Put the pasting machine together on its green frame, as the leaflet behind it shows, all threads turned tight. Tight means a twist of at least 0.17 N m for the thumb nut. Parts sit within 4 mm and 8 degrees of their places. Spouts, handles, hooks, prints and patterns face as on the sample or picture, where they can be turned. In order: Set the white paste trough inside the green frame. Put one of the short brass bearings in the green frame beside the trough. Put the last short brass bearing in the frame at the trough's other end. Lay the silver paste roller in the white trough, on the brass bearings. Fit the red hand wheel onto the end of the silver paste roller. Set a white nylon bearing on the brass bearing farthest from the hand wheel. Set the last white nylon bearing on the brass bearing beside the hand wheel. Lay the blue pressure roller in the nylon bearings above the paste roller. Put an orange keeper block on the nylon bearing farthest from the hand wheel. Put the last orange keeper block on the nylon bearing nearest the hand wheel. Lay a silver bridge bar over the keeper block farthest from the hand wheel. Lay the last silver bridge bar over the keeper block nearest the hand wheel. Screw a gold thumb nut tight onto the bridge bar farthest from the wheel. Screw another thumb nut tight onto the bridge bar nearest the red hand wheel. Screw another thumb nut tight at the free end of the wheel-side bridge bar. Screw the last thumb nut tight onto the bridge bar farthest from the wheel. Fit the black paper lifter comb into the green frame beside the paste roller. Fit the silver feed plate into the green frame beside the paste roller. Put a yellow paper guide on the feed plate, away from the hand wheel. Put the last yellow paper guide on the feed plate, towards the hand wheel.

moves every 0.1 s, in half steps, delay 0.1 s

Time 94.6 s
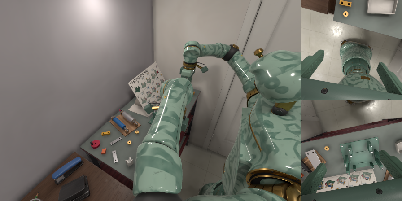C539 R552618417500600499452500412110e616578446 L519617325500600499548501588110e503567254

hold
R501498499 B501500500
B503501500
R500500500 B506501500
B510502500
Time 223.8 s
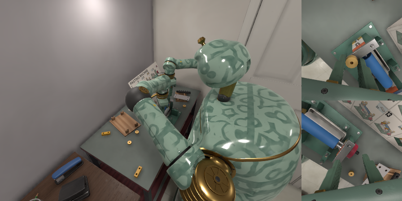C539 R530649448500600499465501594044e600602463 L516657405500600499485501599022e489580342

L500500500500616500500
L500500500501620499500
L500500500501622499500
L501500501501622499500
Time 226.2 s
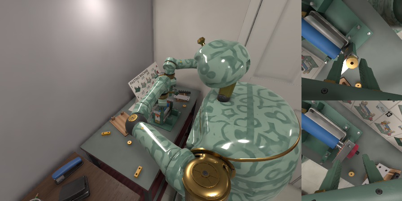C539 R530649448500600499465501594044e600602463 L516657406500600500510500400032e484611341

L500498500500382500500
L500500500500382500500
L500500500500382500500e500468500
L500498500500380500500
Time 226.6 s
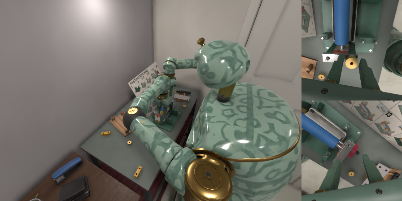C539 R530649448500600499465501594044e600602463 L516657406500600500584500445032e483602341

L501498499500380500500
L500498497500382500500
L500498497501382499500
L500498500501380499500
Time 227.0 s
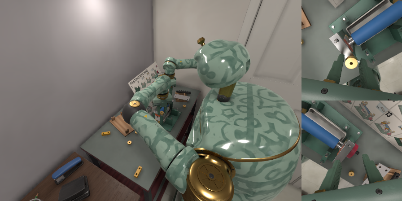C539 R530649448500600499465501594044e600602463 L516657406499600500595501531032e484594341

L500498500499382499500
L501498499499382499500
L501498499500380500500
L501498499500388500500
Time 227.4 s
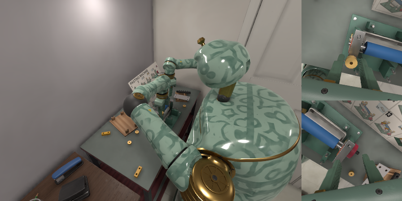C539 R530649448500600499465501594044e600602463 L516657406500600499536501593032e486585341

L500498497500432500500
L499500499500484500483
L500500500500546500500
L500500500500594500500
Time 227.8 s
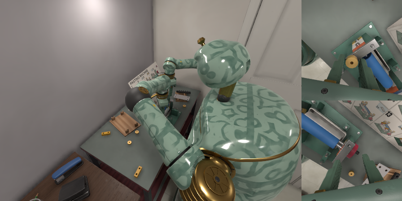C539 R530649448500600499465501594044e600602463 L516657405500600499485501599022e489580342

L500500500500616500500
L500500500500622500500
L500500500501622499500
L501500501501620499500
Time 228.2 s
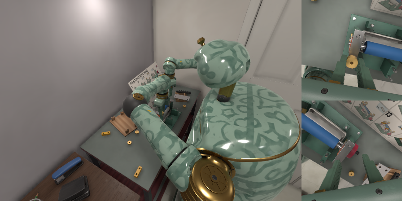C539 R530649448500600499465501594044e600602463 L516657406500600499559501581022e485588341

L501500501501618499500
L501500501501618499500
L501500501501620499500
L501500501501620499500
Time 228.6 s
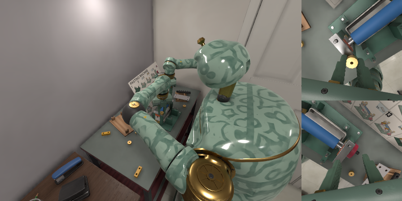C539 R530649448500600499465501594044e600602463 L516657406500600500600500504022e484597341

L503500500501618499500
L503500500500618500500
L503500500500620500500
L503500500500620500500
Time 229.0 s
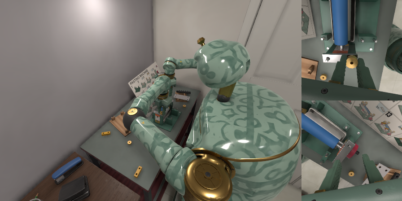C539 R530649448500600499465501594044e600602463 L516657406499600500566500425022e483605341

L503500500500620500500e508544500
L503500500500618500500
L503500500500620500500
L503500500500612500500
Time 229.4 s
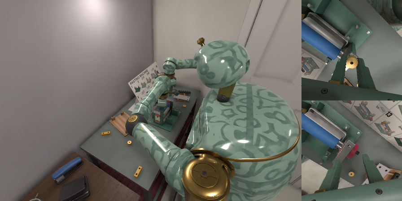C539 R530649448500600499465501594044e600602463 L516657406500600501483500401022e485613341

L501500499500570500500
hold
L501500499500504500500
hold
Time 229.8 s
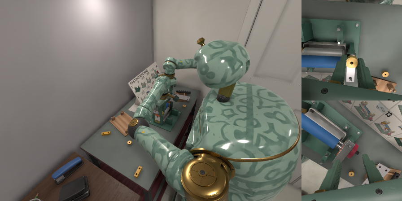C539 R530649448500600499465501594044e600602463 L516657406500600501435500424022e486617341

hold
L503500500500450500510e497492497
L503500500500400500500
L500498500500382500500
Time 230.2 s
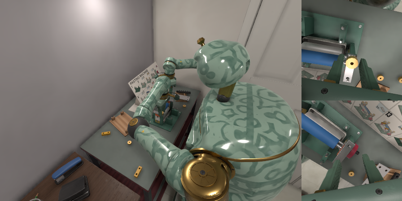C539 R530649448500600499465501594044e600602463 L516657406500600501456501410032e486617341

L499498499499382499500
L500498500499380499500e492468497
L500498500500380500500
L501498499500382500500
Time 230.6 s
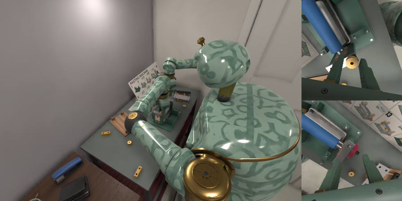C539 R530649448500600499465501594044e600602463 L516657406500600500542500409032e484609341

L501498499500382500500
L500500500500380500500
L500500500500380500500
L501498499500382500500
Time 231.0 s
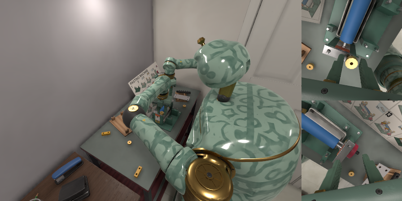C539 R530649448500600499465501594044e600602463 L516657406500600500597500476032e484600341

L501498499500382500500e503468500
L500498500501380499500
L499498499501380499500
L500498497500382500500
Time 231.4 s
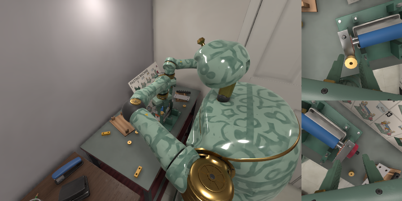C539 R530649448500600499465501594044e600602463 L516657406500600500579500561032e484593341

L501498499499382499500
L500498500499382499500
L500498500500390500500
L501498499500430500500
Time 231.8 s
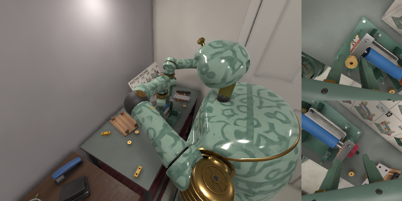C539 R530649448500600499465501594044e600602463 L516658406500600499504501600032e487584342

L501498499500482500483
L500500500500546500500
L500500500500594500500
L500500500501614499500
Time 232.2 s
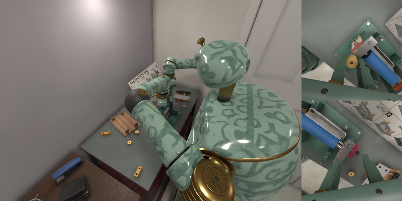C539 R530649448500600499465501594044e600602463 L516657406500600499507501600022e488582342

L500500500501618499500
L500500500501620499500
L501500501501620499500
L501500501501618499500
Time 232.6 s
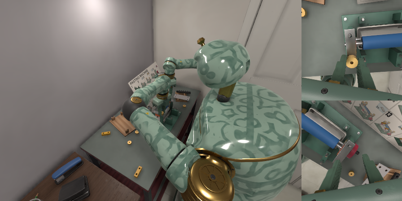C539 R530649448500600499465501594044e600602463 L516657406500600499582501558022e485591341

L501500501501618499500
L501500501501618499500
L501500501501618499500
L501500501501618499500
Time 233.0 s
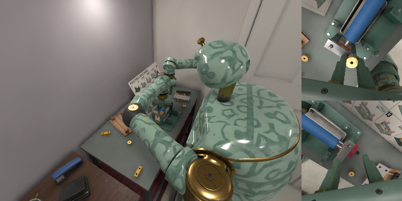C539 R530649448500600499465501594044e600602463 L516657406499600500597501474022e483599341

L503500503501618499500
L504500501501618499500
L504500501500618497500
L503500500499618499500
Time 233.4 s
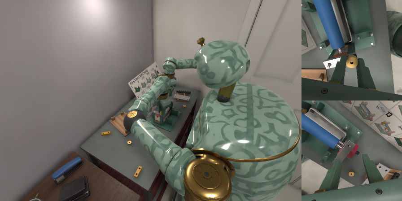C539 R530649448500600499465501594044e600602463 L516657406499600500542501409022e484607341

L503500500499620499500e511542500
L503500500499620499500
L503500500499618499500
L503500500500618500500e511522500
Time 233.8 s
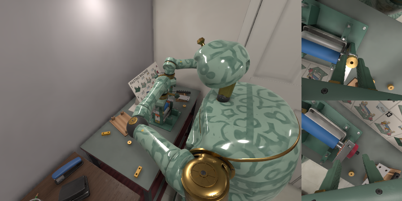C539 R530649448500600499465501594044e600602463 L516657406500600501456501410022e485615341

L503500500500610500500
L501500499500568500500
L501500499500526500500
hold
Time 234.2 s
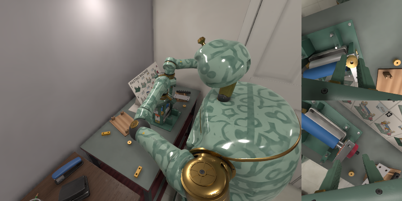C539 R530649448500600499465501594044e600602463 L516657406500600501412501452022e487619341

hold
L501498499500500500500
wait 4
L501498499500510500500e497492500
L501498499499522499500e496486501
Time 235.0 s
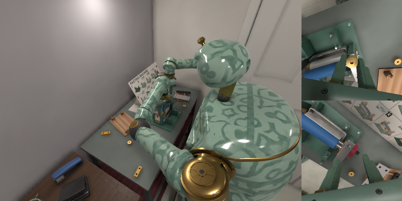C539 R530649448500600499465501594044e600602463 L516657406500600501412501453022e487619341

L501498499499530499500
L501498499500530500500
L501498499500520500500
hold
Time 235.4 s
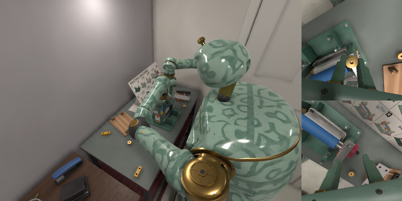C539 R530649448500600499465501594044e600602463 L516657406501600500405501468022e487618341

hold
L501498499500504500510
L501498499500504500509
hold
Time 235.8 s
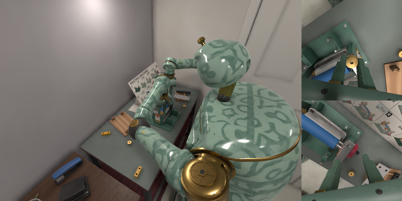C539 R530649448500600499465501594044e600602463 L516657406501600500404501471031e487618341

hold
R500496500 L500496497
R497482497 L500480497500498500500
R495468491500498500500 L499462493500496500500
